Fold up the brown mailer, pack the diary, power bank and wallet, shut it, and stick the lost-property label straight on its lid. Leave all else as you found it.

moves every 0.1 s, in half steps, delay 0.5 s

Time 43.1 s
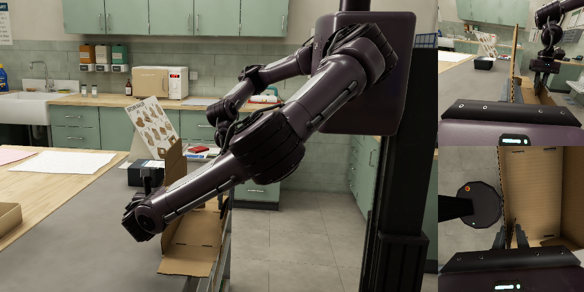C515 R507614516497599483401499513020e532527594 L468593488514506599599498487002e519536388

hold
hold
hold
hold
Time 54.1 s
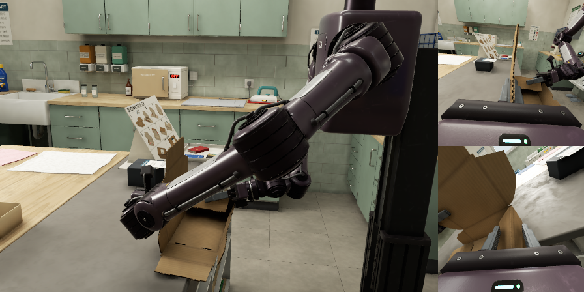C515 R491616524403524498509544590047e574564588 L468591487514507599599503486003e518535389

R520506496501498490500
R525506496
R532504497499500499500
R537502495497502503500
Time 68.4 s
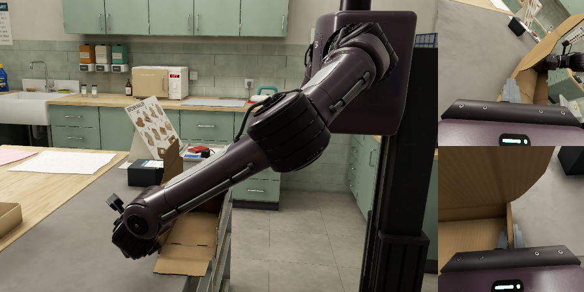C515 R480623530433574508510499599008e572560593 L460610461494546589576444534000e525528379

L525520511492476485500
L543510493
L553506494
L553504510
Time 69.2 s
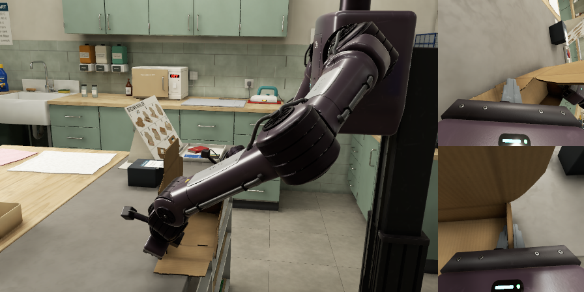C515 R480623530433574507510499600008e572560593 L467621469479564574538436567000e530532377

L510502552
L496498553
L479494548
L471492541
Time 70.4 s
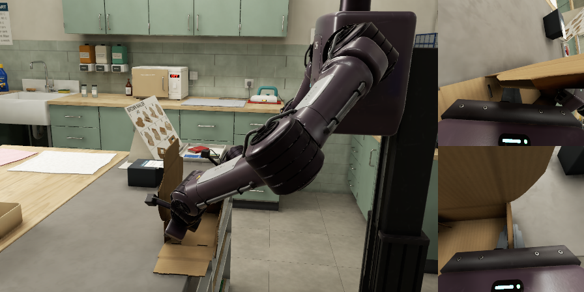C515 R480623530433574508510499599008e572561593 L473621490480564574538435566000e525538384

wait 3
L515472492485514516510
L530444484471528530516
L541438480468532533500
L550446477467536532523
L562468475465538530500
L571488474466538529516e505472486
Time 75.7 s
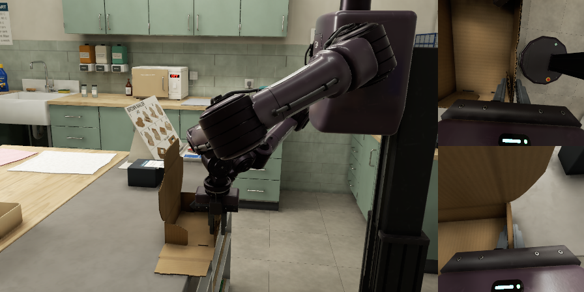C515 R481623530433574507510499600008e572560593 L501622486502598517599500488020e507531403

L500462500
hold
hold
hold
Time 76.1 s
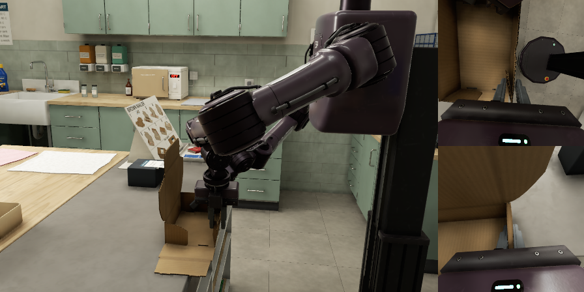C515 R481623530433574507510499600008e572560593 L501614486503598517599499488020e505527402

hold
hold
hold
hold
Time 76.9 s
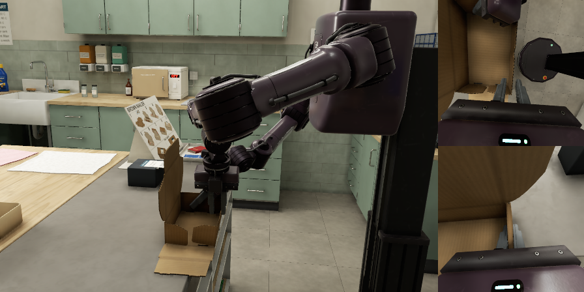C515 R481623530433574507510499599008e572560593 L501607486503598517599499488020e504524402

L508500422525440487500
L505504425526440486500
L498510426526444483500
L494520428529444480500
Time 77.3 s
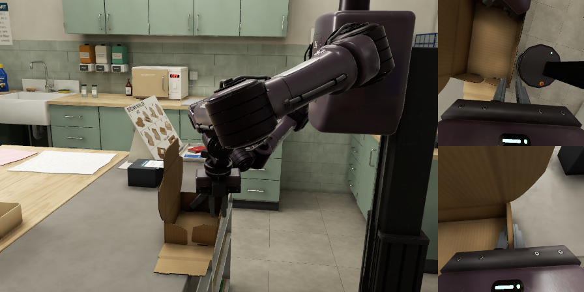C515 R480623530433574507510499599008e572560593 L502607477500596527599497514020e518524384

L487532433530446478500
L481540437530448476500
L475544443530448473500
L474548448529450470500
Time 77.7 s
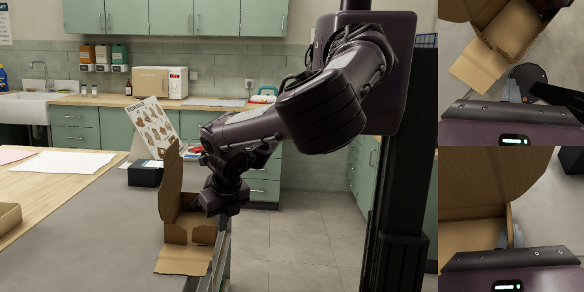C515 R480623530433574508510499599008e572560593 L503608457493589545578477558000e541516366

L474550451531452468500
L476550458529456470500
L486546495519474482500
L496540534e471536517
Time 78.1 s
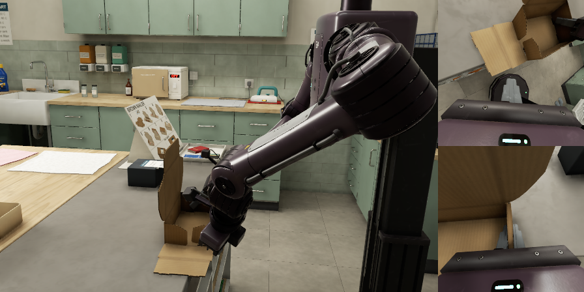C515 R480623530433574508510499599008e572560593 L499616444488580558547453574000e550512362

L499538552e469536520
L497530551
L503488532
L502444515
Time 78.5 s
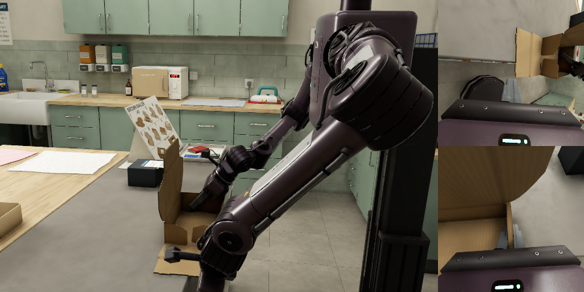C515 R480623530433574508510499599008e572560593 L493628435483568571507429570000e547518364

L504428511
L501434517499498501510
L490452518499490510500
L477468517501482520520
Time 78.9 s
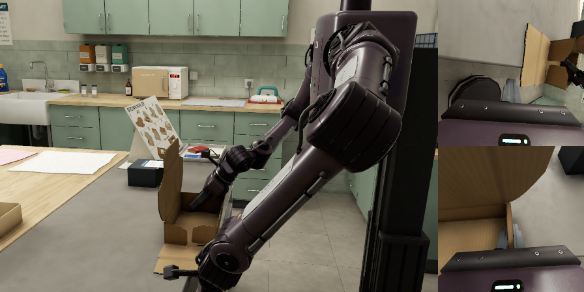C515 R480623530433574508510499599008e572560593 L493632445483568571507429570000e542523367

L470476516503478524500
L470478516504476525518
L471480517504476522500
L471484520503478521513
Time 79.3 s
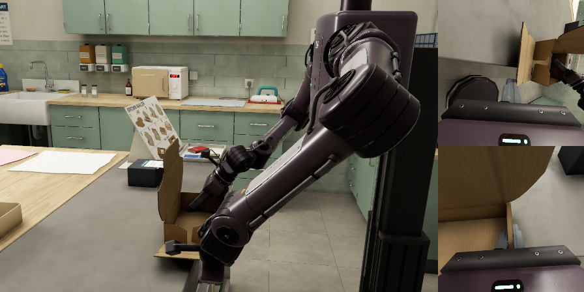C515 R480623530433574508511499599008e572561593 L492619447478568570507430571000e547516364

L471486520501480523500
L471486520503480524525
L461486532503474527500
L457488542502472528500e469566532
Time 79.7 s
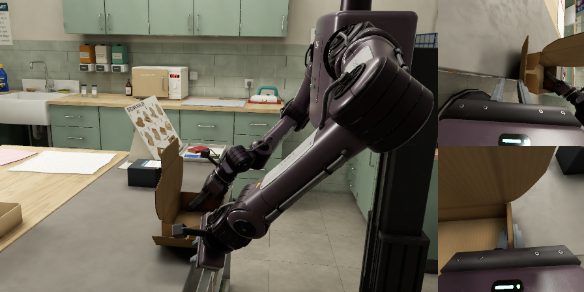C515 R480623530434574509512499599008e572561592 L485614450455561565507429571032e549516363

L478486552501482517500e471552530
R504504498 L498484560
L506490559500498503500
L508496555
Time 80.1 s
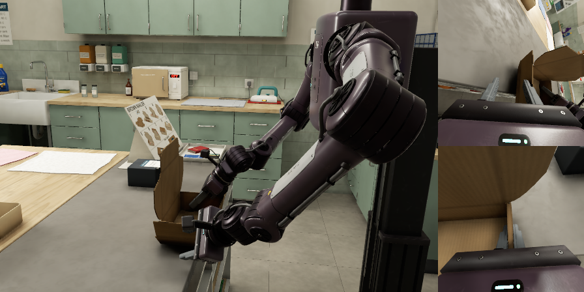C515 R480623530434574509512499599008e572561592 L479612453437551558507429570066e546524366

L507500546
L505502539499500499496
L505506539497502500500
L505510539497502500500
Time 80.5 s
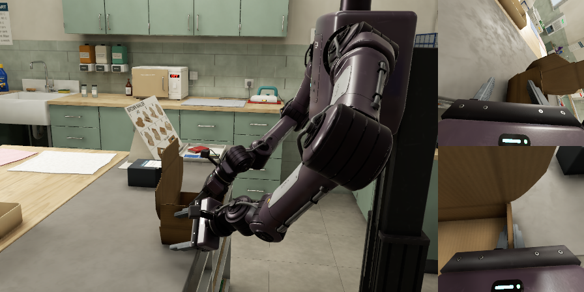C515 R480623530434574509511499599008e572560593 L475608465426544551507429570070e541533372

L506510524496502499500
L505506507
hold
L503500500
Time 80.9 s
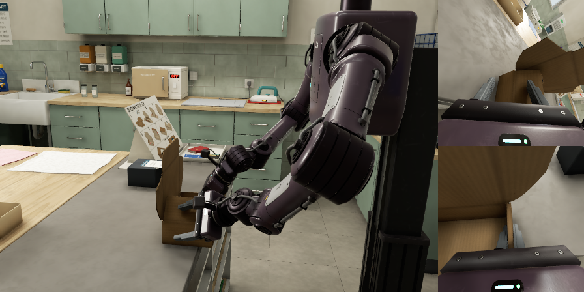C515 R480623530434574508511499599008e572560593 L475609474426544551506430571070e539539376

L501500501500500500500
hold
hold
hold
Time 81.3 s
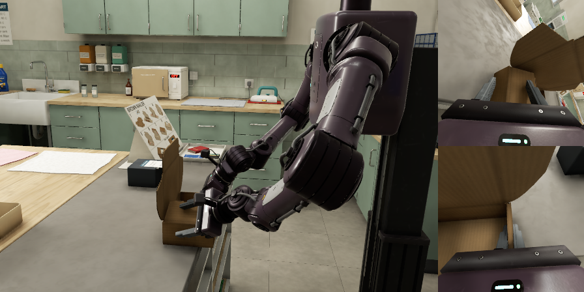C515 R480623530434574508511499599008e572560593 L476610479426545550507431572066e538541378

L503512508483504495491
L504524517464508492482e473500516
L501526514460508494500
L500526506463506494470
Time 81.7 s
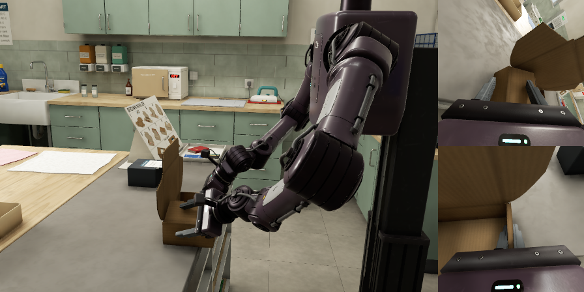C515 R480623530434574508511499599008e572560593 L476610479426545551507431572066e538542378

L501526496463504494500
L502524494461504495500
L501520496459502498500
L500510497458500503500e470514537
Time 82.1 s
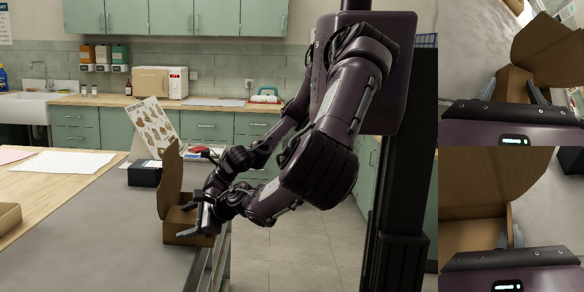C515 R480623530434574508511499599008e572560593 L476614481430557544508446584055e534542381

L501506496456500504500e466512542
L501506496455500503500
L501506496456500501497
L501504496459500501500
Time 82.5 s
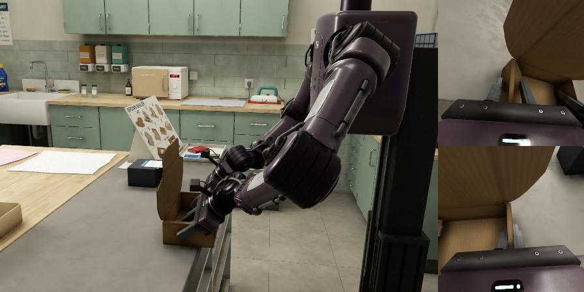C515 R480623530433574508511499599008e572560593 L476619480433569526509473596036e530544386

L499502492477498501477
L501500490496498499500
L501500490504500498500
L501502493506500500500
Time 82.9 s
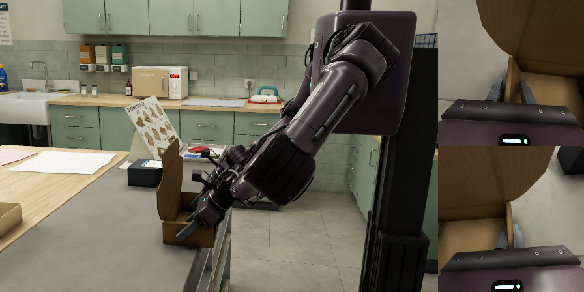C515 R480623530434574508511499599008e572560593 L476620480432573505510502599036e522547395

L500508494508498499497
L501514496513498498496
L501518496515498498500
L501520496513498498493
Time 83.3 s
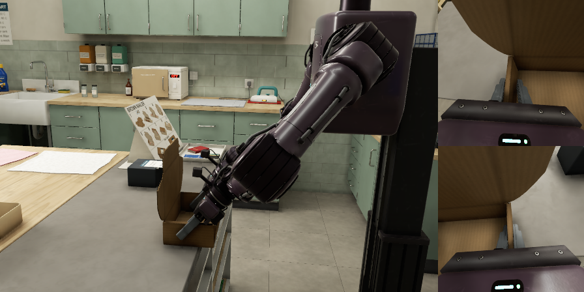C515 R480623530433574508510499599008e572560593 L476621478432573495510516598016e522548397

L500514494507498498494
L501512493500498500495
hold
hold
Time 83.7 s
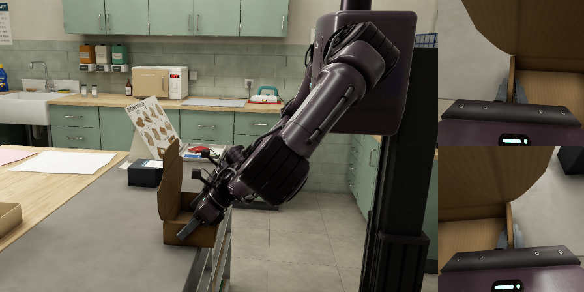C515 R480623530434574508511499599008e572561593 L476622478433574502510507599012e525548394

L499520492494498500510
L499528492
L499530492
hold
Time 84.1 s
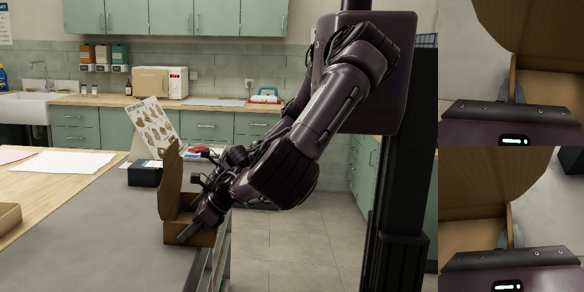C515 R480623530434574508510499599008e572561592 L476623478433574507511501599009e526548392

L498522493496498502492
hold
hold
hold
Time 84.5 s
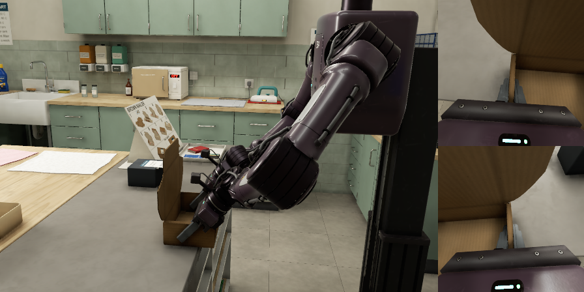C515 R480623530433574508511499599008e572560592 L476623478433574506511501599014e526549393

hold
L495518493498496506488
L495514493
L495510493499498507500
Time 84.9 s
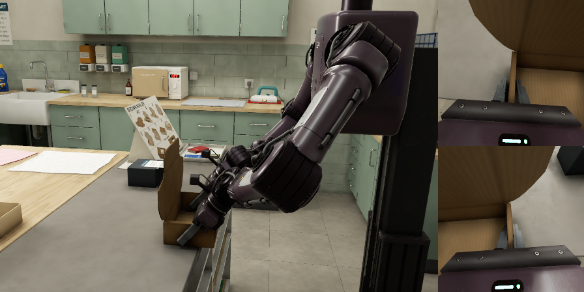C515 R480623530433574508511499599008e572561593 L476624478435576505511503599017e527550393

L495506493499498507500
L495504493
hold
hold
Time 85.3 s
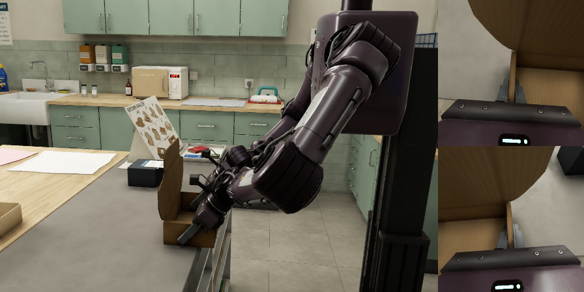C515 R480623530433574508511499599008e572561593 L476624478435576506511502599009e528550392

R503490500 L496488496e483486504
R503474500 L494472495e486484498
R501462501 L494460498e491486495
R504460501 L498458496499498504500e495490493
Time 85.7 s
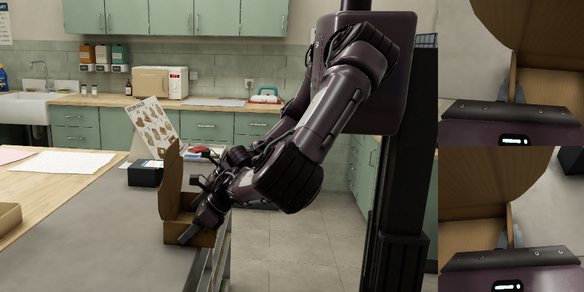C515 R480623530433574508510499599008e572560593 L477624478435576506511501599009e528549392

R506460502 L500460497
R506464502 L497462497
R504478501 L496476496
hold
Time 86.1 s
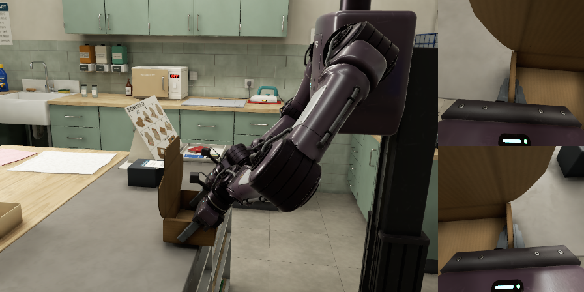C515 R480619530433574508510499599008e571559594 L476620478435575506511501599009e527548391

hold
hold
B500496500
L498498496 B500490500
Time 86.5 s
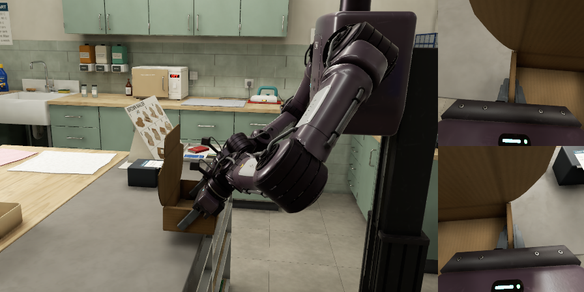C515 R480611530433574508510499599008e572558595 L476612478434575507511501599009e529548388

B500483500
B499476500
B499469500
B500463500
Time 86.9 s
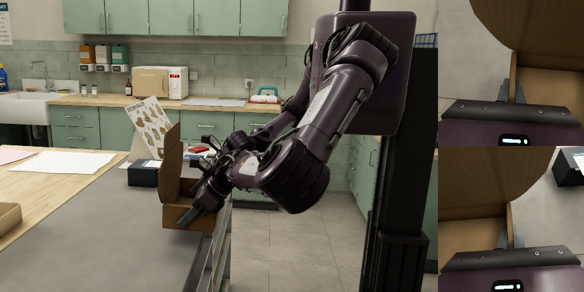C515 R480611530433574508510499599008e572558596 L476612478434575507511501599009e529547389

B500458500
B499453500
B499449500
R504498504 B499445500
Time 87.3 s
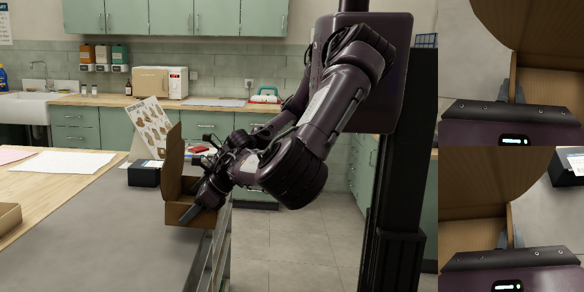C515 R482611540433574508510499599008e574558606 L478612488434575507511500599009e531547399

B499441500
B499438500
B499437501
B499436501
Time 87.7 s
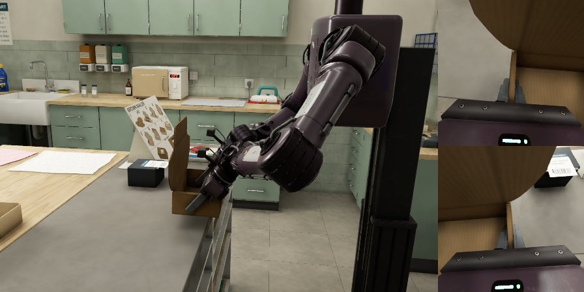C515 R484611558433574508510499599008e577558626 L481612506435575507511500599009e534547420

B500436500
B500436500
B499437500
B499439500
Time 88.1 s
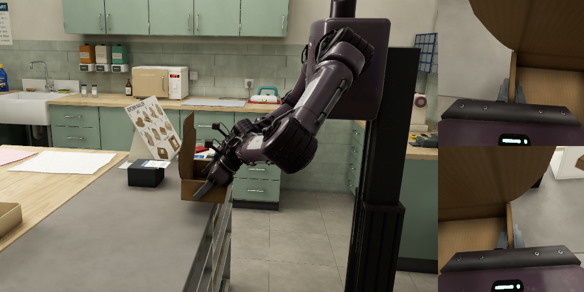C515 R489611584433574508510499599008e581558653 L485612532434575507511501599009e539547447

B499442500
B499446500
B499450500
B499455500
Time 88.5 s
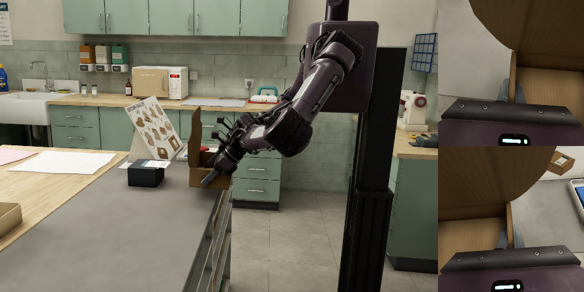C515 R493611613433574507510499599008e585558682 L489612561434575506510501599009e543547475

B500460500
B500465500
B500471501
B499478501
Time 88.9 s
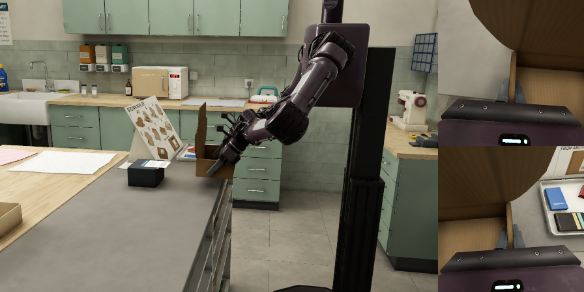C515 R497611638433574507510499599008e589558706 L493612586434575506510501599009e546547499

B499485500
B500492500
hold
hold
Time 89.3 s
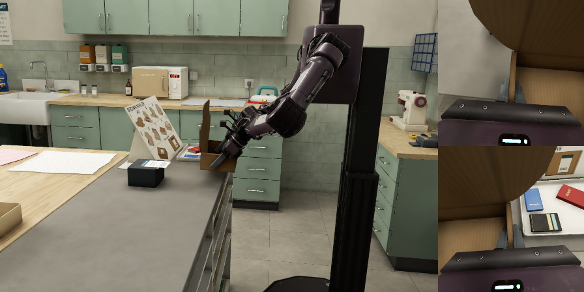C515 R499611657433574507510499600008e591559722 L496612605434575506510501599009e549547515

hold
hold
hold
R486500495500500500500 L486500495500500500500
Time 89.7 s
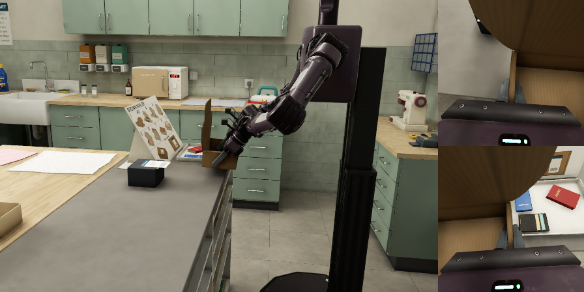C515 R500611661433574507510499600008e592559726 L497612609434575506510501599009e550547519

R469502486500502500500 L467504486
R462502482 L458504481499502501500
R462502482 L456504483
R464500484500502500500 L458502484499500501500
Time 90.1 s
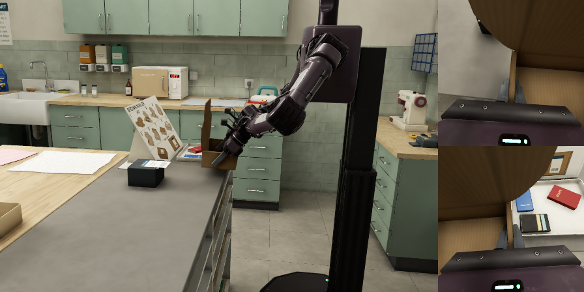C515 R500611660433574507510499600008e592559726 L496612608434575506510501599009e549547519

R465500485 L458502484
R467504486501502499500 L461504484499500501500
R467508486 L461508484
R472518489 L464516487497500503500
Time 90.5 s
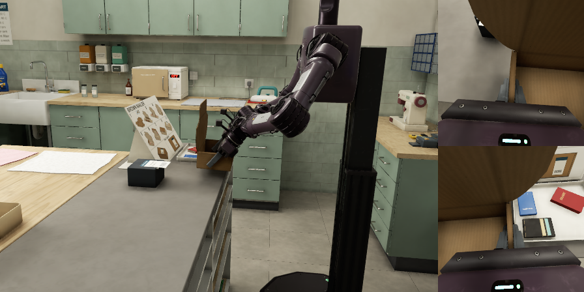C515 R493612657433574508511499599008e588562720 L489613606434575507512501599009e553549518

R481526491500502500500 L471524488e482498511
R493534496 L484534491
R500536500501500499500 L496538496497498503500
R504526501 L500528497
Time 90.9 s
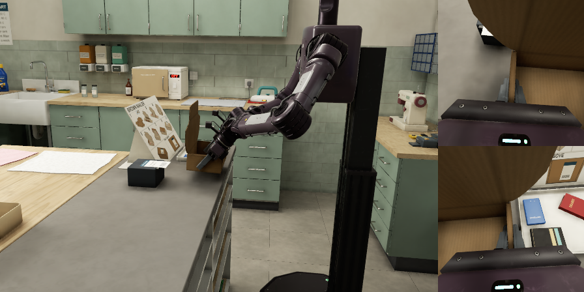C515 R485613654433574509513499599008e583565713 L480615602435575509513500599009e553550519

R506516502501500499510 L501516499496498502510
R509520502503500500503 L501518496495498503500
R511530502504500498500 L501524496495498503500
R511532502 L501526496495498503500
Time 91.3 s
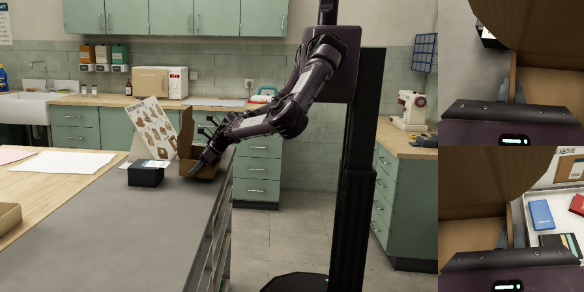C515 R480620652433574510514499599008e580567709 L474621601434575509514500599009e551550520

R506520502
R506518505504500501500 L504518498496500504492
L504518498
hold
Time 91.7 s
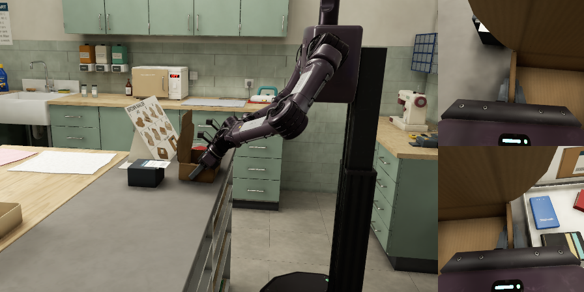C515 R480622652433574510514499599009e580567708 L474623601434575509514501599011e551551522

R506518505504500501500
R506520505508500499503 L504518498495500506500
R506520508513500501506 L502520494488498508507
R506520508516500500500 L502520494488498508500
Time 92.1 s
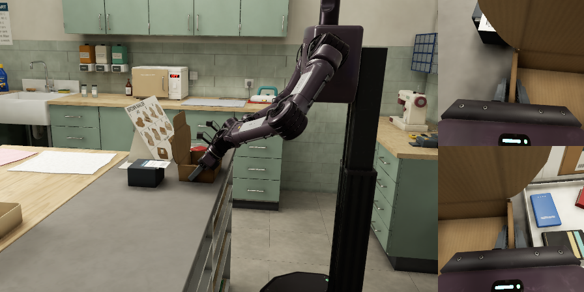C515 R481624652434575510514498599013e580567708 L474624600435576507514503599019e551552522

R506522508516502500500 L504522493486496509500
R505520507511502502500 L504522493488496508500
R506520505506502502506 L502520494492496506511
R506516502502502504500 L503516497500496506500
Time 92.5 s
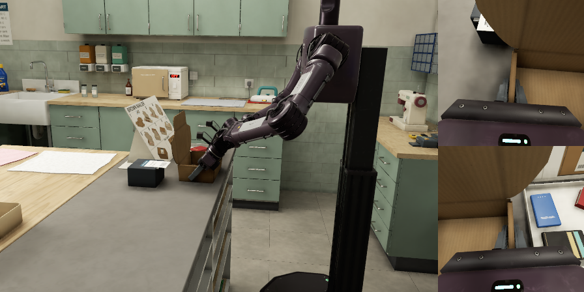C515 R481624652435575512513495599017e579567708 L474624600435576506515505599012e550552523

R504508498498502506500 L503508500506498505500
R504502498496500504500 L503502503507500504500
R504498498495500506500 L503498503506500505500
R504498498 L503498503505500507500
